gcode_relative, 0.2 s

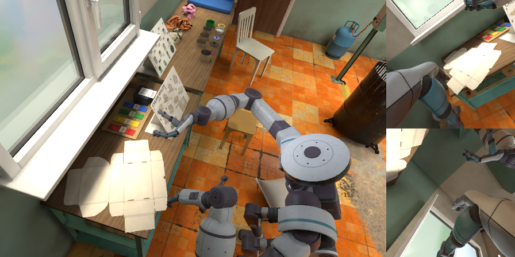R 834 -113 394, 95 16 26, -17 99 0, 119, tips 21 -14 152, 30 130 154, 6 130 154. L 594 201 262, 0 0 -100, -100 0 0, 119, tips 21 14 152, 30 -130 154, 6 -130 154. Base. Camera 610 645 1328, 4 -64 -77, -97 -23 13

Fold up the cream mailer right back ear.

T1 G91 G1 X16.2 Y-16.3 Z-24.1 A11.3 B15.6 C-3.7 S119.0
